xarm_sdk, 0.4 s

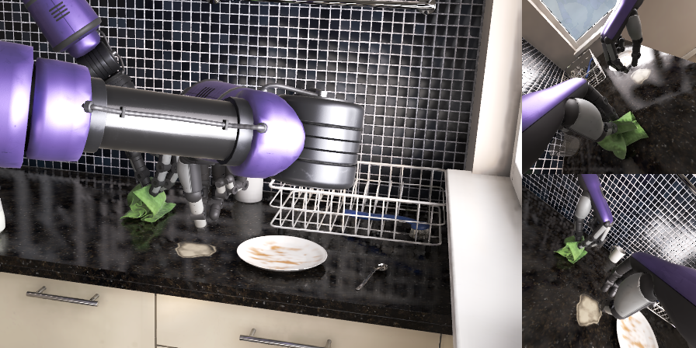R 700 184 81, 13 14 -98, 70 69 19, 22, tips 26 58 218, 41 106 219, 11 107 219, -17 70 116, -38 68 104. L 689 441 81, 1 -2 -100, -71 71 -3, 0, tips 25 -66 218, 42 -89 219, 10 -92 219, -18 -75 98, -39 -74 89. Camera -12 -1170 614, 52 81 -27, 85 -53 4
right.set_servo_cartesian([700.0, 183.6, 80.5, 169.3, -0.5, 135.0])
right.set_gripper_position(112)
right.move_thumb(26.5, 58.0, 218.0)
right.move_index(41.2, 106.1, 219.2)
right.move_middle(10.8, 106.5, 219.1)
right.move_ring(-17.2, 70.3, 115.6)
right.move_little(-37.6, 68.4, 103.9)
left.set_servo_cartesian([689.0, 441.3, 80.6, -178.6, -0.5, -135.1])
left.set_gripper_position(0)
left.move_thumb(24.6, -66.4, 217.9)
left.move_index(42.3, -89.0, 219.3)
left.move_middle(10.2, -92.3, 219.3)
left.move_ring(-17.9, -74.9, 98.0)
left.move_little(-38.6, -73.7, 89.0)

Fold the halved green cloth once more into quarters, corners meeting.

right.set_servo_cartesian([703.4, 194.5, 81.0, 169.2, -1.0, 135.0])
right.set_gripper_position(113)
right.move_index(41.2, 105.5, 219.2)
right.move_ring(-17.2, 70.4, 115.8)
right.move_little(-36.9, 68.2, 103.1)
left.set_servo_cartesian([687.6, 443.3, 81.8, -177.2, -0.1, -135.1])
left.move_thumb(28.5, -90.5, 209.9)
left.move_index(38.8, -78.7, 215.8)
left.move_middle(9.6, -81.5, 214.3)
left.move_ring(-18.2, -75.5, 97.5)
left.move_little(-37.6, -73.0, 89.3)
